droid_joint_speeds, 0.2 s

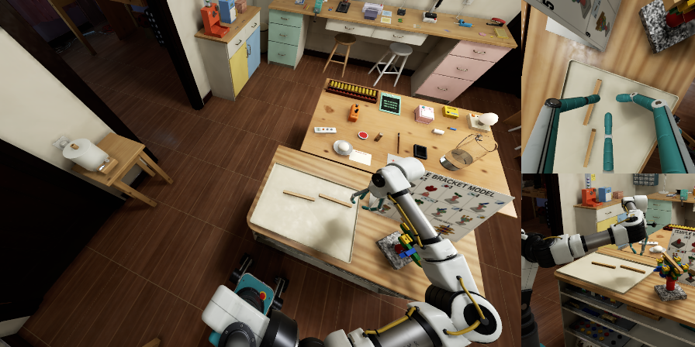R joints 117 42 -94 91 101 -97 -127, 685 -238 153, -1 -1 -100, -100 6 1, 36, tips 0 -25 200, 21 12 200, -21 13 199. Torso joints 194. Base. Camera 218 25 934, 41 24 -88, 50 -87 -1

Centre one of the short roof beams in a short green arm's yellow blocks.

[-0.24, -0.30, -0.06, -0.11, -0.16, 0.23, -0.20, 0.79, 0.000, 0.000, 0.000, 0.000, 0.000, 0.000, 0.000, 0.000, 0.000, -0.005, 0.000, 0.000, 0.00]
